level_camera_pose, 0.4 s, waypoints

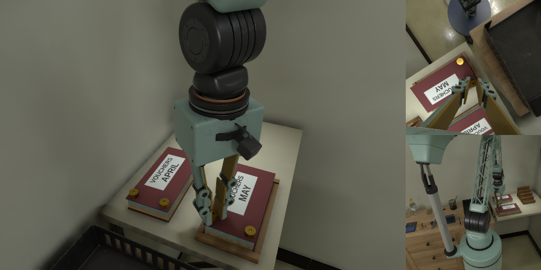R 25 426 357, 0 100 0, -89 0 -46, 21. Camera 510, 0 57 83, 100 -1 0
R506607339500600500411500454021

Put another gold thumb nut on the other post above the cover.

R506608339500600500411500454012
